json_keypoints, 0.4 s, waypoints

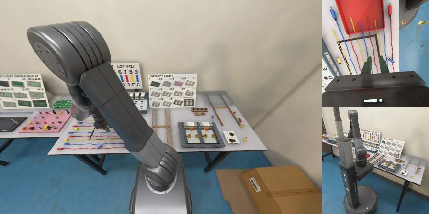R 306 339 114, 0 -1 -100, -100 6 0, 22. Base. Head 0 45. Camera -88 2 709, 71 0 -71, 0 -100 0
{"arm": {"points": [306.0, 339.9, 234.4, 327.3, 337.4, 114.5, 285.6, 339.7, 114.4]}, "base": [0.0, 0.0, 0.000], "head": [-0.001, 0.784]}

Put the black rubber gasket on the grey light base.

{"arm": {"points": [281.9, 374.3, 209.8, 302.7, 374.5, 89.8, 261.0, 373.5, 89.8]}, "base": [0.0, 0.2, 0.000]}
